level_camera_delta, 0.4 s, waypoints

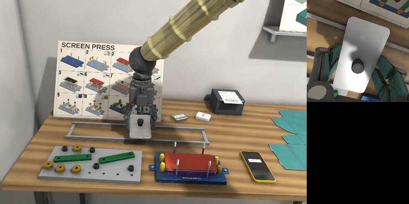R -15 481 771, 1 100 -1, 100 -1 6, 73. Base. Camera 533, 3 46 89, 100 -7 0

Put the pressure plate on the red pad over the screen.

R552456444499437501492 B500500500
